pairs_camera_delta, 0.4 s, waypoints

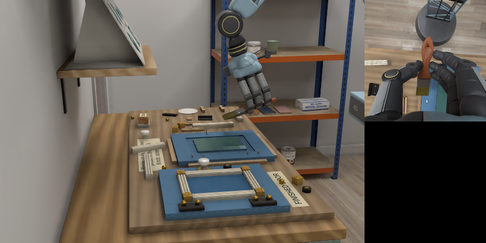R 247 -65 1454, 36 88 30, 14 27 -95, 12, tips 0 -17 175, 30 25 177, 0 18 177, -30 26 177. Base. Camera 507, -1 -95 -30

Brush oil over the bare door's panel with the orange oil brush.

position x=-44 y=-21 z=+102 rotation rx=-0.1 ry=-2.0 rz=+7.1 grip=-12 thumb thumb_x=+0 thumb_y=+21 thumb_z=-10 index index_x=+0 index_y=-7 index_z=-2 middle middle_x=+0 middle_y=-22 middle_z=-11 ring ring_x=+0 ring_y=-9 ring_z=-3 | base forward=+0 left=+0 turn_left=+0.0
